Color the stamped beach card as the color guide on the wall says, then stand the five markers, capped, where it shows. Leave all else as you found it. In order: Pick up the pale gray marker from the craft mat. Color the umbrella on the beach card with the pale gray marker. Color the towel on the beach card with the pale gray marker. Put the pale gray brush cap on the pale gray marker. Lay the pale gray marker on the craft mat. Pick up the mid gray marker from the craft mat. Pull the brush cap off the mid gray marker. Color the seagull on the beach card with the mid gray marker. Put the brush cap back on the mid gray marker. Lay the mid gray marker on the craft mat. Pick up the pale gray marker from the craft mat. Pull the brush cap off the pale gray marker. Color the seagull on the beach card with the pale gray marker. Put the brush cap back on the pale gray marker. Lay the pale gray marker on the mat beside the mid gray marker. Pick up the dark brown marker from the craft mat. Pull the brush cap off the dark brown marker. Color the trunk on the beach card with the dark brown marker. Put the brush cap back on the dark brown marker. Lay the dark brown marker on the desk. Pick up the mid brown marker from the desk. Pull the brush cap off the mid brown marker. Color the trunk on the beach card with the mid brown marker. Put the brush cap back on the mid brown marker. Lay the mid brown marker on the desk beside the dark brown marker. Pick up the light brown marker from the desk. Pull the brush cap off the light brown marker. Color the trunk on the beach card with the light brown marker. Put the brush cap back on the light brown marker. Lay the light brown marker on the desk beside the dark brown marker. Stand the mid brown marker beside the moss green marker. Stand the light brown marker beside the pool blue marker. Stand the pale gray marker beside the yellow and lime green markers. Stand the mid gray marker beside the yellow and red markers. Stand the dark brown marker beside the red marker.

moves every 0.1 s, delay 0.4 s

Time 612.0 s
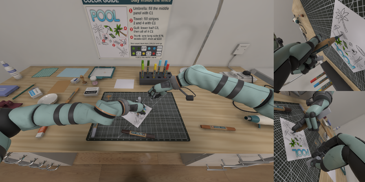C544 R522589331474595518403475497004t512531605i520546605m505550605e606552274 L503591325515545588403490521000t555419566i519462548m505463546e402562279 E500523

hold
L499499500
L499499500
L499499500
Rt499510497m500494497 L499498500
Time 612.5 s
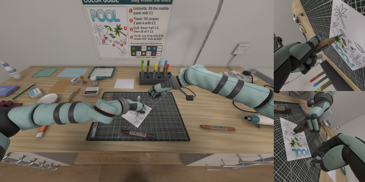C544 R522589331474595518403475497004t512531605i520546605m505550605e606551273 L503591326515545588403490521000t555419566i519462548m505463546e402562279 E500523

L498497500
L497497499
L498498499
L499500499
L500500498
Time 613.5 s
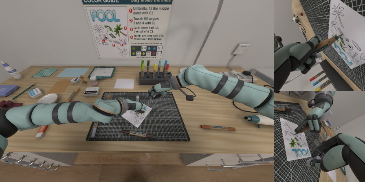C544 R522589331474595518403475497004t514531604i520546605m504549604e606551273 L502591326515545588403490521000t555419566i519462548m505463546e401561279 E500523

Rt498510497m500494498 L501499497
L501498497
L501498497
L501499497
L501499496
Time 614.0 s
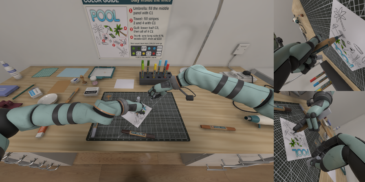C544 R522589331474595518403475497004t514531604i520546605m504549604e606551273 L502591325515545588403490521000t555419566i519462548m505463546e401562279 E500523

hold
L501498498
hold
L500496499
L500494499
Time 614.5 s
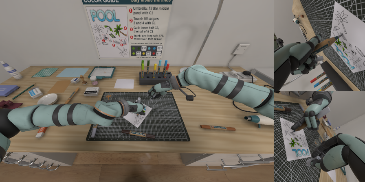C544 R522589331474595518403475497004t512531605i520546605m505550605e606551274 L503591324515545588403490521000t555419566i519462548m505463546e402562279 E500523

L500493499
L499493498
hold
hold
hold
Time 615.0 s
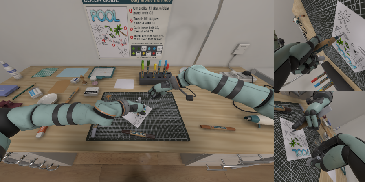C544 R522589331474595518403475497004t512531605i520546605m505550605e606551273 L503590323515544588403490521000t555419566i519462548m505463546e402562279 E500523

R499494500500502500500 L500493500
R499488503499504499500 L501487499501500500500
R500480507498508499500e495483504 L502478498505500503500
R499471510496513498500e494476504 L504471498509501507500
R498461514495518497500e491470505 L508467498515503512500
R496453517494522497500m500492496 L511466498520504516500e518471511
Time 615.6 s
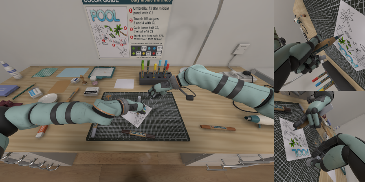C544 R522589331474595518403475497004t512531605i520546605m505550605e606551273 L503588323515545588403490521000t555419566i519462548m505463546e402560279 E500523

R493447516493525497500 L511466498523503518500
R490444514493527497500 L510467498524503519500
R486444510494528496500 L508471498525503519500
R482444505494529496500 L506473498525503518500
R477446499495529497500 L505476499525502517500
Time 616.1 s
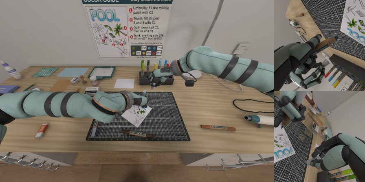C544 R521571338484597516406480527004t512531605i520546605m505550605e603535275 L506572323512526596407469520000t555419566i519462548m505463546e407548283 E500523

R472448493495529498500e457456495 L504478500525502517500
R469452487496528498500e453457491 L503481500526502517500
R466456481496526498500e451463488 L502483500526501517500
R464462477497523499500 L501485501526501517500
R466469476498521500500 L499487502526501517500
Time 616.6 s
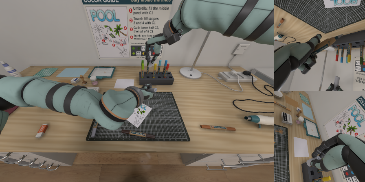C544 R514542343496600508433491573004t512531605i520546605m505549605e587511275 L511556323516483597425433501000t555419566i519462548m505463546e416537286 E500523

R473483479499516501500e468491495 L498489502526500517500e501494499
R481495485499510501500e481502503 L498492501526500517500e500494499
R492504492499505500500e492506506 L498494502526500517500e498496499
R498508497e499507507 L497495503526500517500e498495498
R500505498 L495497503525499517500
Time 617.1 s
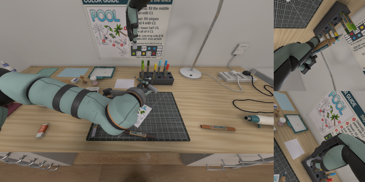C544 R496520333501600501474499597004t512531605i520546605m505549605e562491268 L512546324531445578450421464000t555419566i519462548m505463546e419533287 E500523

L493498502525499517500
L492499502526499517500
L492500503526498517500
L492502503525498517500e499493498
L491504503525498517500e500491498
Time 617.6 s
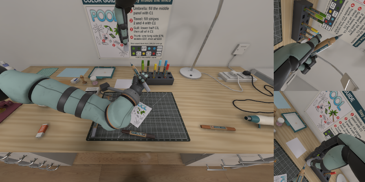C544 R490521329501600500483500599004t512531605i520546605m505549605e558492269 L511543325552428545474436427000t555419566i519462548m505463546e419530286 E500523

L491505503524498517500
L491506502523497517500
L491505502520497514500
L493504501515498511500
L496502500510499507500
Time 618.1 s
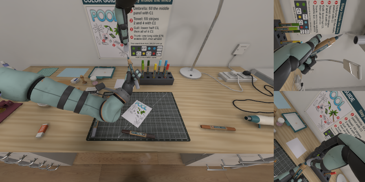C544 R490521329501600500483500599004t512531605i520546605m505549605e558492269 L507545326575435511492474404000t555419566i519462548m505463546e417526284 E500523

L499500499506500504500
L500499499503500502500
hold
hold
hold
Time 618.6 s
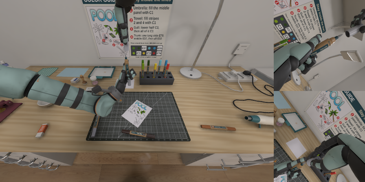C544 R490521329501600500483500599004t512531605i520546605m505549605e558492269 L503549326588454495498507400000t555419566i519462548m505463546e416524283 E500523

hold
L501498499
R502499499
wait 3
R500498498500498500500t500515494i498495499m500491496
R500499498500496500500t500516494
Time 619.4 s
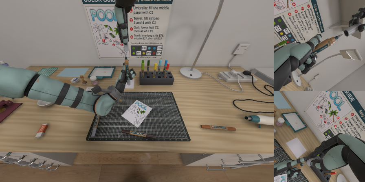C544 R491521329501600500483500599004t512531605i520546605m505549605e559492269 L503549327589455494498509400000t555419566i519462548m505463546e416524283 E500523

R500500498501494500500 L501499499
R500499498501493499500i499494498m500490495
R500499498500493499500
R499500498500493500500
R499500498501493500500
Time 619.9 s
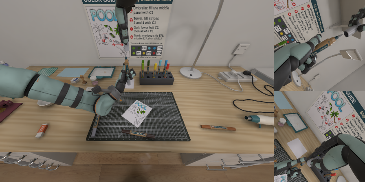C544 R491521329501600501479500598003t513532604i520546605m505550605e559492269 L503549327589455494498509400000t555419566i519462548m505463546e416524283 E500523

R500499498501493499500
R500499498500492499500
R499500498500492500500
R499500498500493500500
R500500498501493499500
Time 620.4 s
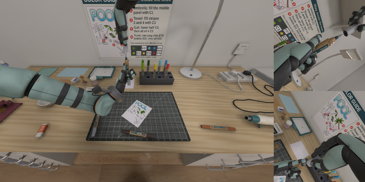C544 R490522329502600502466499594003t512532604i520545605m505550605e562494271 L503549327589455494498509400000t555419566i519462548m505463546e416524283 E500523

R500504498501495499500
R500508498500497500500
R501511499
R501512499
R501509499
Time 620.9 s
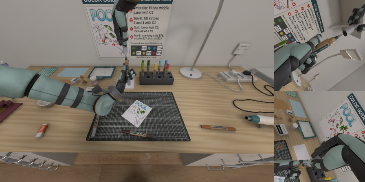C544 R489523328503600503453499588003t512532604i520545605m505550605e563497273 L503549327589455494498509400000t555419566i519462548m505463546e416524283 E500523

R501506499
R501504499
R501503499t500512496i499496499m500493497
R500502499t500504499i500499500m500497499
Rt500499500i500501500m500501500
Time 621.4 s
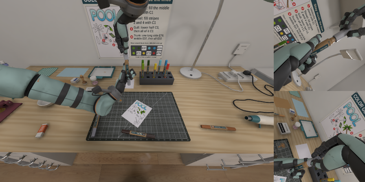C544 R490529328503600503452499588003t512532604i520545605m505550605e566499274 L503549327589455494498509400000t555419566i519462548m505463546e416524283 E500523

Rt500499500i500501500m500501500
R501498498t500498500i500502500m500502500
Rt500498500i500503500m500502500
Rt500494500i500508500m500506500
Rt500489500i500513500m500511500
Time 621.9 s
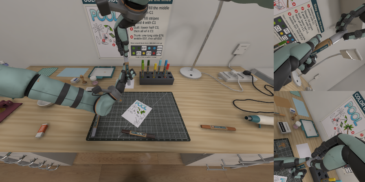C544 R489531328503600503452499587005t512530605i521546606m505550605e566500275 L503549327589455494498509400000t555419566i519462548m505463546e416524283 E500523

Rt500489500i500512500
Rm500505500
hold
Rm500499500
Ri499500500
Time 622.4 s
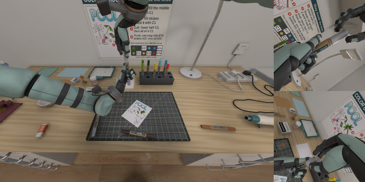C544 R490531328503600503452499587023t512522605i521556606m505559605e566500275 L503549327589455494498509400000t555419566i519462548m505463546e416524283 E500523

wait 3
R500493499
R499487498
R496480497500502504500
R491477496500503511500
R485481495501506519500
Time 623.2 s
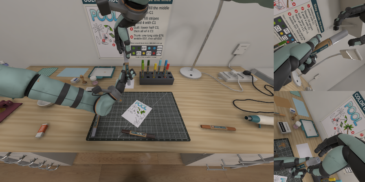C544 R490531328503600503452499587032t512517605i520561605m505561605e566500275 L503549327589455494498509400000t555419566i519462548m505463546e416524283 E500523

R480487494501508526500e511502500
R478490494500508530500e514505501
R478491494499506532500e515509504
R480493496498505532500
R482495497497503532500
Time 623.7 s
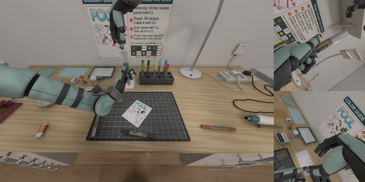C544 R485522327487599503457491590032t512517605i520561605m505561605e566498274 L503549327589455494498509400000t555419566i519462548m505463546e416524283 E500523

R485498498496501532500
R488500499494500532500
R492502500491498531500
R494504502488497530500
R498506504486496528500
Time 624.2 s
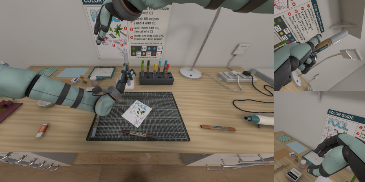C544 R471518326434575505479475594032t512517605i520561605m505561605e574502275 L503549327589455494498509400000t555419566i519462548m505463546e416524283 E500523

R502508505485496524500
R505508505487496518500
R504507504490497513500
R503508502493498509500
R502511500496499505500
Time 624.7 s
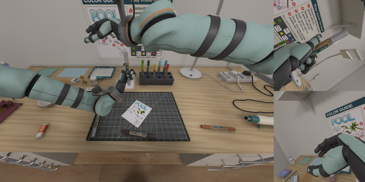C544 R466518326404527493488485598032t512517605i520561605m505561605e579523284 L503549327589455494498509400000t555419566i519462548m505463546e416524283 E500523

R501511499
R500509499
R500505499500500501500 L500497499500500501500
R501503499500500502500
R502502499500500503500 L501497498501500502500
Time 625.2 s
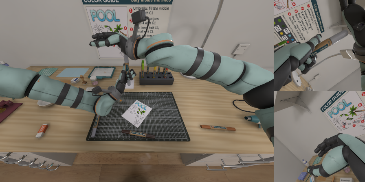C544 R467523328401503485485499599032t512517605i520561605m505561605e581540287 L503549327589455494498509400000t555419566i519462548m505463546e416524283 E500523

R502502500500500503500 L501496498
R501502501500500503500 L501494499501500502500
R501503501500500504500 L501494499501499503500
R501503500500500505500 L501493499
R502504500 L501493498501500503500
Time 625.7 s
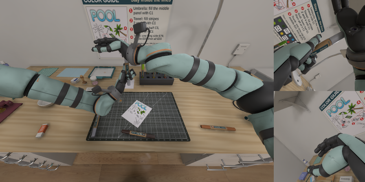C544 R468526328401501485485499599032t512517605i520561605m505561605e581545287 L503549327590457494498509400000t555419566i519462548m504463545e416523283 E500523

R501504501499500505500
hold
hold
R499503499500499502500 L501496499501500502500
R499501498500499500500e499498500 L501498499501500500500
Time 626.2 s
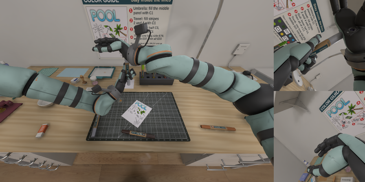C544 R468526328401499485485498599032t512517605i520561605m505561605e581546287 L503549327590457495498509400000t554419566i519462548m504463545e416523283 E500523

R499499498500500500500e499497500 L500502499
R500498499500500500500 L500506499500500501500
R504497499 L500509499
R511498499 L500508499e506506504
R523498500 L500505499
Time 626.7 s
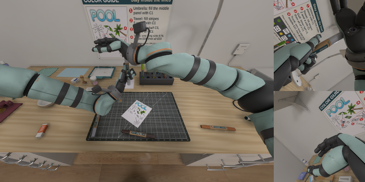C544 R468526328401503485485499599032t512517605i520561605m505561605e581543287 L503549327589455494498510401000t554419566i519462548m504463545e416524283 E500523

R534497500 L501501498499499500500
R540497500
R541499500 L500498498500500500500
R530507500
R517516500 L500499499
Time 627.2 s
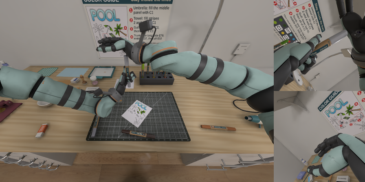C544 R473526328401503485485499599032t512517605i520561605m505561605e586541285 L503552327590456494498510401000t555419566i519462548m504463545e418525284 E500523

R507522499
R501524499
R500519499
R500512498
R499505498
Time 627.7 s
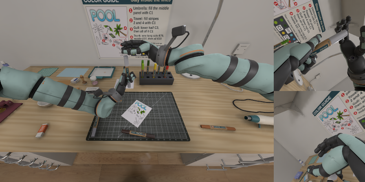C544 R490528329401503486485499599032t512517605i520561605m505561605e601539277 L503552327590456495499509400000t555419566i519462548m504463545e417526284 E500523

R499501498
hold
hold
hold
hold
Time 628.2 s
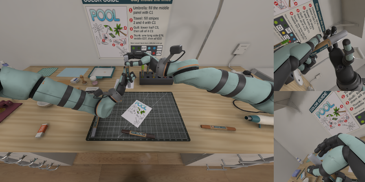C544 R491538329401503485485499599032t512517605i520561605m505561605e601547277 L503553326589456495499509400000t555419566i519462548m504463545e417526284 E500523

R499498498
R498499498
hold
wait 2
R501496498
R503495498t500504500i500497500m500497500
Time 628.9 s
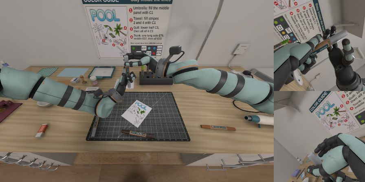C544 R491539329401503485485499599032t512517605i520561605m505561605e601548277 L503553326589456495499509400000t555419566i519462548m504463545e417526284 E500523

R502496498t500507500i500495500m500495500
Ri500495500m500495500
Rt500506500i500494500m500495500
Rt500505500i500494500m500495500
Rt500506500i500494500m500495500
Rt500506500i500494500m500495500
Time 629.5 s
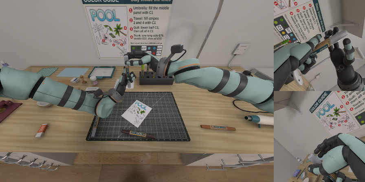C544 R492538329401503485485499599024t512521605i520558606m505558605e602546277 L503553326589456495499509400000t555419566i519462548m504463545e417526284 E500523

Rt500506500i500494500m500495500
Rt500501500m500495500
Rt500504498i500497499m500499499
Rt501511497i499496498m500497498
Rt502517494i499494497m500495497
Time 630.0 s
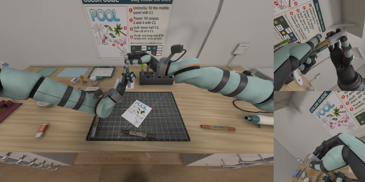C544 R492538329401503485485499599010t512528605i520550606m505551605e602546277 L503553326589456495499509400000t555419566i519462548m504463545e417526284 E500523

Rt502519494i498492497m500493497
R500497498
R500495498t502517494i498491497m499493497
hold
hold
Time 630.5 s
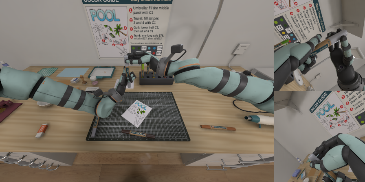C544 R492538329401503485485499599008t513529605i520549606m506550605e602546277 L503553326589456495499509400000t555419566i519462548m504463545e417526284 E500523

R499497499
hold
hold
Lt500501501i500498496m500496495
Li500500503m500500503
Li499495521m500497523
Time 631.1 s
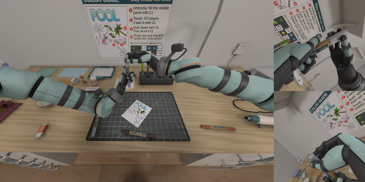C544 R492537329401503485485499599007t512529605i520549606m505549605e602546277 L503552326590456494498509400000t555419566i519462548m505463545e417525284 E500523

Lt499500501i499484532m499481538
Li500481529m499477537
Lm500480521
Li500490506m500488508
Li500496502
Lm500498501
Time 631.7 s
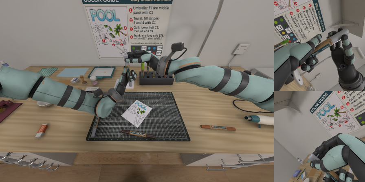C544 R492536329401503485485499599007t512529605i520549606m505549605e602545277 L503553326590456495498509400000t555420567i518460566m505463565e417525284 E500523

hold
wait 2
L499498500
L496498502
L491498505
L485499510
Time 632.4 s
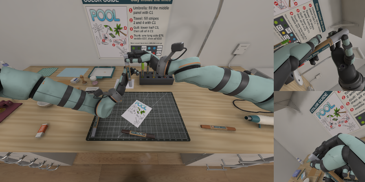C544 R492537329401503485485499599007t512529605i520549606m505549605e602545277 L503553326589456495499509400000t554419567i519443583m504441587e417526284 E500523

L480499513
L483498510e488507497
L489498507e490508498
L495498503
L498498500
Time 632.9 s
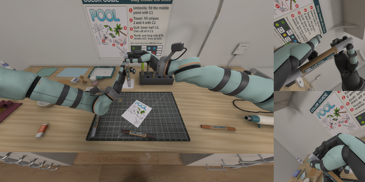C544 R492537329401503485485499599007t512529605i520549606m505549605e602545277 L499553329590456495499509400000t554419567i519443583m504441587e415526283 E500523

hold
hold
R501502499501501497500
R503507500503502494500
R505514502505503490500e501487498
R506522504506504485500e502482497
